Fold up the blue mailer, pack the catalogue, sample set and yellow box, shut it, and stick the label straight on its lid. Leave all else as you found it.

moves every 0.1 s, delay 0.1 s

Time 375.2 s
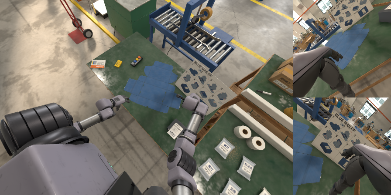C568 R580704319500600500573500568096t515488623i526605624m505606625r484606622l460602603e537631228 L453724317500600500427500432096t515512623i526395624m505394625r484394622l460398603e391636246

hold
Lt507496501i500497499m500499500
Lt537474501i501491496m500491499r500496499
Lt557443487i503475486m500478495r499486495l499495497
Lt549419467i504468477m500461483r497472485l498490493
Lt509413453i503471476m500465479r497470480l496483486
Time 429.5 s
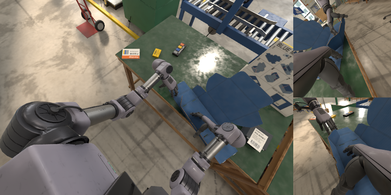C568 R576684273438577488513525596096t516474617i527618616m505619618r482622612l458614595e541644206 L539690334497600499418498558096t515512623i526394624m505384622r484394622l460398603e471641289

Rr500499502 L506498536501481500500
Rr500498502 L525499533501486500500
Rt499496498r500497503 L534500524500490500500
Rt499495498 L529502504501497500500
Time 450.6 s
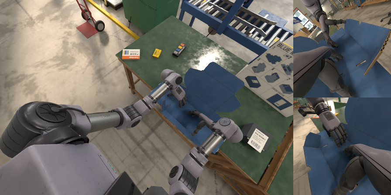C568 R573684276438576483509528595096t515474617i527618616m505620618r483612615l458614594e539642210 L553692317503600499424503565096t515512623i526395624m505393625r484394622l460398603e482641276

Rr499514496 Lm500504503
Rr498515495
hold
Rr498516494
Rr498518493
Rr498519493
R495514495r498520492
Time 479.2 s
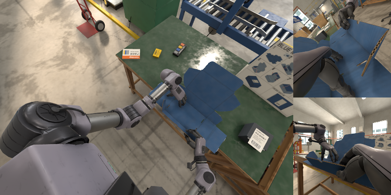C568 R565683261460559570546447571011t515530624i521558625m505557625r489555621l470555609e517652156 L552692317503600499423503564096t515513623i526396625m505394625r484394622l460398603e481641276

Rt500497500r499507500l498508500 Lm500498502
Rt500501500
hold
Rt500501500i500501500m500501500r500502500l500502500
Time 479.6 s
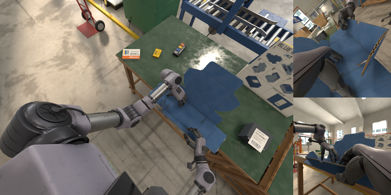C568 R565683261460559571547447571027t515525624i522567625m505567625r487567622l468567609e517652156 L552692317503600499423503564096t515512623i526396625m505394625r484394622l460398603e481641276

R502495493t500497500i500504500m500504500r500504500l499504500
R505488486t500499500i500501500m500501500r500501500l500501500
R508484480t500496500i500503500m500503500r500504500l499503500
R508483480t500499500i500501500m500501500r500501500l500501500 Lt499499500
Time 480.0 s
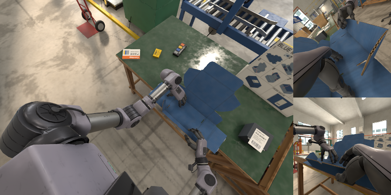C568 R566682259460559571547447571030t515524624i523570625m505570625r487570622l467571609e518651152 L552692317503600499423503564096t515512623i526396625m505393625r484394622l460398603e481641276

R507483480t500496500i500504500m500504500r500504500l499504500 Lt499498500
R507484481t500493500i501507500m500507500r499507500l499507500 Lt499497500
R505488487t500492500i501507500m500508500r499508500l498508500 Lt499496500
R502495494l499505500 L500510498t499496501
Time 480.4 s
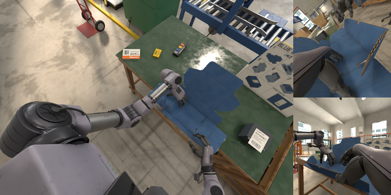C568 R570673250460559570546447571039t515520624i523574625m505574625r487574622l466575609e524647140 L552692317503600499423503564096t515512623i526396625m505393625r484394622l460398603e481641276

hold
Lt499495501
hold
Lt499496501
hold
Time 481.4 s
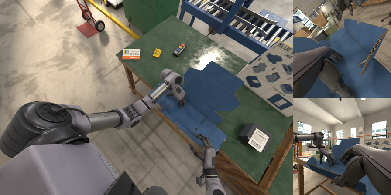C568 R570672248460559571547447571049t515515624i523579625m505579625r486580622l465580609e526646138 L552692317503600499424503564096t515511623i526396625m505393625r484394622l460398603e481641276

Lm500500501
hold
Lm500501501
R501500499499500500500i500501500 Lm500501502
R504498505493501503500t500496500i500505500m500504500r500504500l499504500
R507496512484502507500t500499500i500501500m500501500r500501500l500501500
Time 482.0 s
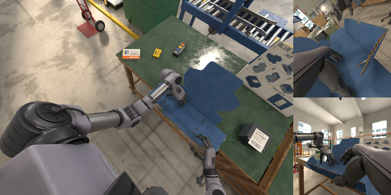C568 R570672249460560569547449572050t514514624i523579625m505580625r486580622l465580609e526646138 L552692317502600499423503564096t515511623i526396625m505393625r484394622l460398603e481641276

R509495515480503508500t501497500i500503500m500503500r500503500l499503500
R511495515479504508500t501499500i500500501m500501500r500501500l500501500
R511495515478504509500t500496500i500504500m500504500r500504500l499504500 Lt499497500
R510499516478504509500t500499500i500501500m500501500r500500499l500502500
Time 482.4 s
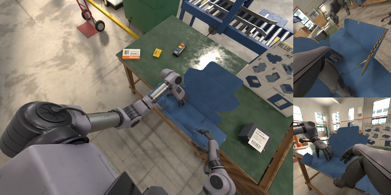C568 R574671255454572552555478580056t515512624i524582626m505583625r486583622l464583609e523652154 L552692317503600499423503564096t515511623i526396625m505393625r484394622l460398603e481641276

R507510513484504506500t500496500i500503500m500503500r500503500l500502500 Lm500502501
R503522510491504503500t500494500i501506500m500505500r499506500l499504500 Lt499496501
R500529507495504502500t500491500i501509500m500509500r499509500l499506499
R500529508497503501500t500489500i501510500m500510500r499510500l498507498
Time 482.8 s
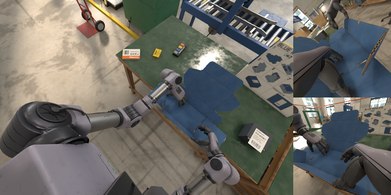C568 R576675260450577540561499579063t515508624i524586626m505586625r486587622l464587609e522654173 L552692317502600499423502564096t516511622i526396625m505393625r484394622l460398603e481641276

R502521513496497501500t500486500i501510500m500511500r499511500l498508497 Lm500502502
R504509519495490503500t500484498m500511500r499509500l498508496
R502501520493485504500t500484495i501509499m500511499r499509499l499506497
R497500518491481504500i501511496m500511497r499511497l498507496 Lt499496501
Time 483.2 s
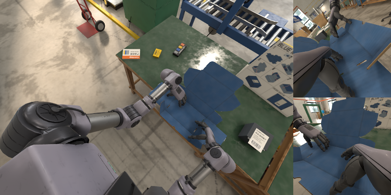C568 R576684266445577533557506582093t515491624i525599626m505600626r484600622l462596606e524653182 L552692317502600499423502564096t515511622i526396625m505393625r484394622l460398603e481641276

R492499513491479504500t500492496i501512495m500511496r499512496l497512493
R489499509492478503500t500493496i501512493m500511494r499511495l497514490
R487500506492478502500t500493497i501511493m500509495r499509494l498510493 Lm500503503
R487502505492480502500i501506495m500505496
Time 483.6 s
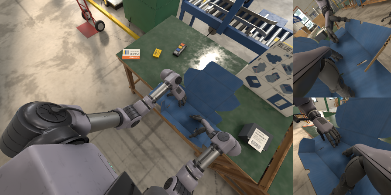C568 R572684271435576500525521595096t515478618i527612622m505616620r483615617l459608599e534649197 L552692317502600499423503564096t515511623i526396625m505393625r484394622l460398603e481641276

R491506503493485501500i500504496l499503497
R495512500495492501500l499503497
R495514497496497502500i500502499r500502500 Lm500502501
R494514495r500505500
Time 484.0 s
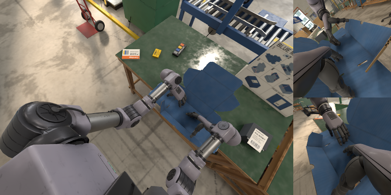C568 R570684273437576484507526596096t515474617i527618617m505619617r483615614l459610598e537644207 L552692317503600498424503565096t515511623i526396625m505395626r484394622l460398603e481641276

R493513495495500503500 Lm500501501
Rr499507499
Rr499508499
Rr499509498 Lm500500501
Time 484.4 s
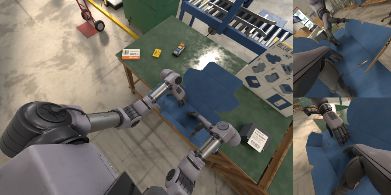C568 R570685273438577485508525597096t515474617i527619617m505619617r483614614l458610598e536645207 L552692317503600499424503564096t515511623i526396625m505395625r484394622l460398603e481641276

hold
R493513495r499511497
Rr499512497
Rr499513496
Rr499513495
Rr499514494l499503497
Rr499515494 Lm500499502
Rr498515493
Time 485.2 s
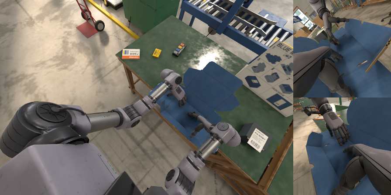C568 R570684273438577486508524597096t515474617i527619617m505619617r483616616l458610597e536645206 L552692317503600499424503564096t515511623i526396625m505394625r484394622l460398603e481641276

Rr498516493
Rr498516492
Rr498517492
Rr498517491
Rr498518491 Lm500498501
hold
Rr498518490 Lt500497500
Rr498519490
Lm500498501
Rr498519490l499503497 Lt500496501
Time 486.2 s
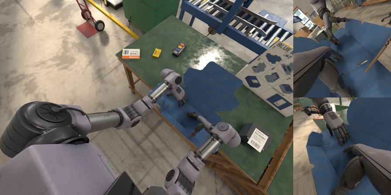C568 R570684272438577486508524597096t515474617i527619617m505619617r483617614l458610597e536645206 L552692317503600499423503564096t515510622i526396625m505394625r484394622l460398603e481641277

Rr498520489
Lt501496501
hold
hold
Rr498520489
Lm500498501
hold
Rr498521488
Lm500497501
hold
Rl499503497
hold
Rr498521488
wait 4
Rr498521487
Lt502497501
hold
Rr498521488l499503497
R496510499494500504500
R498499496498504504500r498520489 Lm500496500
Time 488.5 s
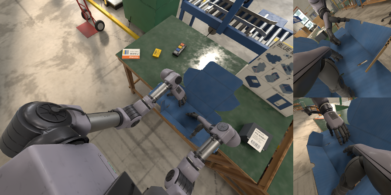C568 R570685272438577486508525597096t515474617i527619617m505619617r482620613l458611597e536645206 L552692317503600499424503564096t515511622i526396625m505394625r484394622l460398603e481641277

R500487491502509503500r498515491
R504481484506515501500r501491506 Lt501498501
R504488479508519499500r502483510 Lm500499501
R503496476508521498500r502484509
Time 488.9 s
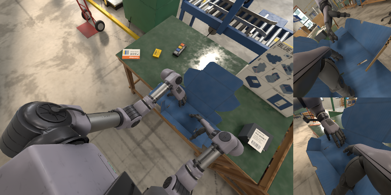C568 R570679268436577502524518595096t515474617i527619617m505619617r481632607l458611597e533649198 L552691317502600499423502564096t516509623i526396625m505392625r484394622l460398603e482641276

R502501477508522498500 Lm500500501
R503510479508522498500 Lt501499500
R504519483507520497500l499503497
R507518494504514498500 Lm500500501
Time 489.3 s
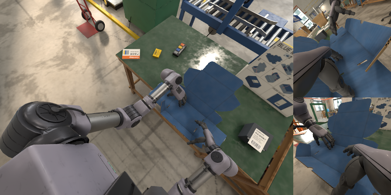C568 R572681261445578530554505584096t515474617i527619617m505619617r483620613l458611597e523653179 L552692317502600499423502564096t516509623i526396625m505392625r484394622l460398603e482641276

R510512506501507500500 Lm500501501
R512503516498499501500
R510497521496492502500
R504497524494486503500t498503501 Lm500501502
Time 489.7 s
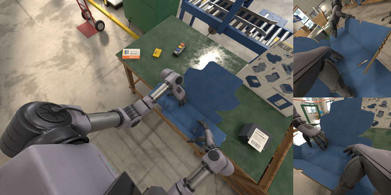C568 R577684264446577533558506581096t518471616i527619617m505619617r483620613l458612596e522653179 L552692318502600500423502564096t515510623i526396625m505393625r484394622l460398603e482641277

R495500522493481504500t495504501
R488503518493479504500t494504501 Lm500500502
R484505513493479503500
R481505510493479502500
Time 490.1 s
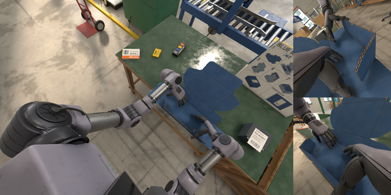C568 R576683270435576506532520593096t514476617i527619617m505619617r483620613l458612596e534649195 L552692317503600499423503564096t516511623i526396625m505394625r484394622l460398603e481641276

R479506509494480501500
R483511506495486501500t500499500 Lt500497501
R492514501496493500500t499498500
R494514497497497501500 Lt500498500
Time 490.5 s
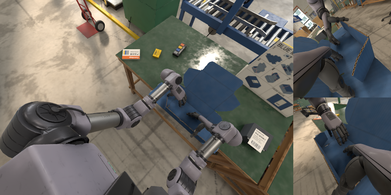C568 R571684273436575484508528596096t515475617i527619617m505619617r483618614l458612596e538644207 L552692317502600499423502564096t516510623i526396625m505393625r484394622l460398603e481641276

Rt499500500
hold
R493513495t498502500r500504500
Rr500505500 Lt499498500
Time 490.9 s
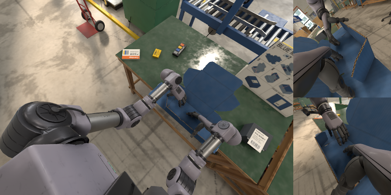C568 R571684273438577484508526596096t516473616i527619617m505619617r483616614l458612596e537644207 L552692317502600499423502564096t516510623i526396625m505393625r484394622l460398603e481641276

Rt497502501r499506499
Rr499507499
Rt496500500r499508498
Rr499509498 Lm500501501
Rr499510497 Lt498497501
Rt496502500
Rr499511496
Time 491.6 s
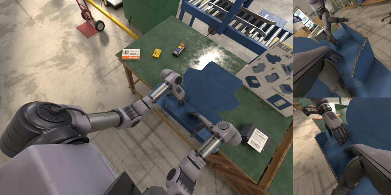C568 R571684273438577485508526596096t516474617i527619617m505619617r483616616l458612596e537644207 L552692317502600499423503564096t516511622i526396625m505393625r484394622l460398603e481641276

Rr499511495
Rr499512495
Rr499512494
Rt495499499r499513494
Rt495498499
Rr499513493 Lm500501502
Rr499514493
Rt496499499
Rr499514493
Rr499515493
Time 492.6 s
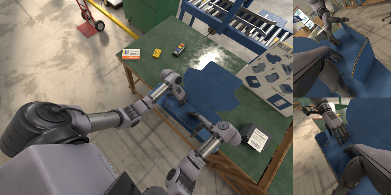C568 R571684273438577485508526596096t515474616i527619617m505619617r483617614l458612596e537644207 L552692317503600499423503564096t515511623i526396625m505394625r484394622l460398603e481641276

hold
hold
Rr498516493
Rr498516492
hold
hold
Rr498517491
hold
hold
Rr498517490
Rr498518490
hold
Rr498518490
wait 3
Rr498519489 Lm500500501
Rt495499499
hold
Rl500501499 L496505497
R495512498494499505500 L495495498
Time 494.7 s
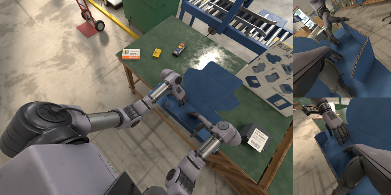C568 R571684273438577485509526596096t515474617i527619617m505619617r483618614l458613595e536645207 L552692317503600499423503564096t515510623i526396625m505393625r484394622l460398603e481641276

R495512498493498505500r498519489 L491484503500499503500m500501501
L486475514501497502500t500503501m500501500
L480475524501496501500t501504500m500500499
Rt497500500r498517491 L477478527500496501500
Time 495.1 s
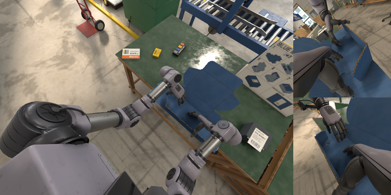C568 R570684273438577483508527596096t514474616i527619617m505619617r482620613l458612596e537644208 L550687318500600499422501562096t514508623i526396625m505394626r484394622l460398603e480642277

Rt498499500 L475480527500497500500
L474483527500497500500t500501500
L470490523
Rt499498499i500498501r499511495l500501499 L465496517499498500500
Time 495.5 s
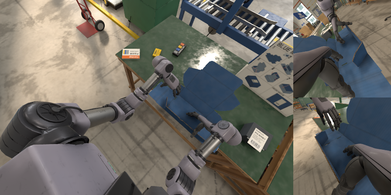C568 R570684273438577483508527596096t514474617i527619617m505619617r482620613l458612596e537644208 L538676331500600500418500557096t515512623i526396625m505394625r484394622l460398603e471642286

R495513500t500502501i500496502m500499501r500499502l500498502 L462503506
Rt500506503i500495503m500498501r501494504l501496503 L463510492
Rt500508504i500495502m500497501 L471515484
Rt499507503 L482521483500500501500
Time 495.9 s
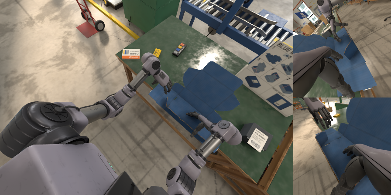C568 R571684273438577484508527596096t516475618i527615618m505618618r483616616l459610598e537644208 L523677333500600500417501556096t515513623i526396625m505394625r484394622l460398603e455645289

Rt498503501i500500499m500500499r500497502 L493524487
Rt497500499i500502499 L501525490
Rt498499499i500503499m500502499 L503521494
Rt498503501i500501500m500500501
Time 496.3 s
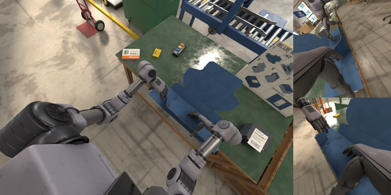C568 R571684274438577484508526596096t517476618i527613619m505617618r483615616l459608599e537644208 L520687327500600499417500556096t515513623i526396625m505394625r484394622l460398603e451648282

Rt498502501r500498502 L499503499
Rt498500500m500501500
Ri500501499
Rt498498499i500502499
hold
L497501499
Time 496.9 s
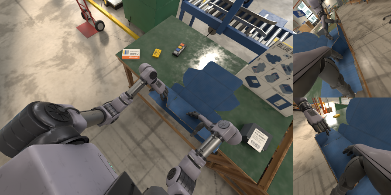C568 R571684274438577484508526596096t517474617i527616618m505619618r483615616l459608599e537644208 L521689327500600500417500556096t515513623i526396625m505395625r484394622l460398603e452649281

Rt498503501i500499500m500499500 Lm500498499
Rt498504502i500498501 L497501499
Rt498504502 Lm500499500
Rm500499501r500498502
L499501498
Rt498503501 L510501491
L523501484500501500500
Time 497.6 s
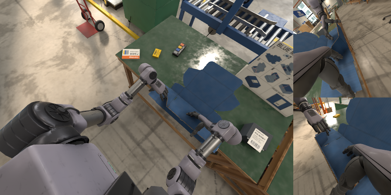C568 R571684274438577484508526596096t517475618i527614619m505617618r483615616l459608599e537644208 L520689327500600500417500556096t515512623i526396625m505393625r484394622l460398603e452649281

Rt498501501 L530501480
Rt498500500i500501500m500501500 L530501479500502500500
Rt497499499 L526500476500503500500m500497499
R493513495t497498498 L520500473500504500500
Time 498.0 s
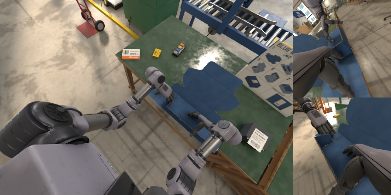C568 R571684274438577484508526596096t518477619i527614619m505617619r483615616l459608599e537644208 L532689319500600499418500557096t515512623i526396625m505395626r484394622l460398603e464648275

Rt498499499 L507501473500503500500m500499500
Rt498499499i500501499 L496501475500503500500i500496499m500501500
L493501484
Rm500501499 L496501493i500497499
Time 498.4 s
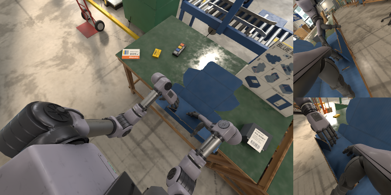C568 R571684274438577484508526596096t517475617i527615618m505618619r483614617l459608599e537644208 L538689308500600500421501561096t515512623i526396625m505393625r484394622l460398603e470649265

Rt498498499 Li500497499
hold
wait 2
Li500501500
hold
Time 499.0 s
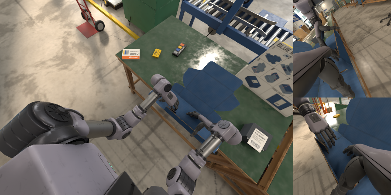C568 R571684274438577484508526596096t517474617i527616618m505619618r483614617l459608599e537644208 L537689307500600500421501562096t515512623i526393624m505393625r484394622l460398603e469649263

L497501499
hold
L497501498
hold
hold
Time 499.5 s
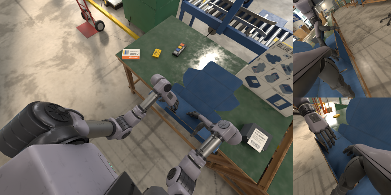C568 R571684274438577484508526596096t517474617i527616618m505619618r483614617l459608599e537644208 L537689307500600500421501562096t515512623i526394624m505393625r484394622l460398603e469649263

L507501519
L513501539500501501500
L506499550
L493500548
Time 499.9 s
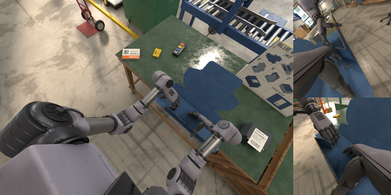C568 R571684274438577484508526596096t517474617i527616618m505619618r483615616l459608599e537644208 L539690312500600499422500562096t515512623i526394624m505393625r484394622l460398603e472646272

L479500543500494499500
L471497539500487499500
L468496534500482500500
L474495530500479500500
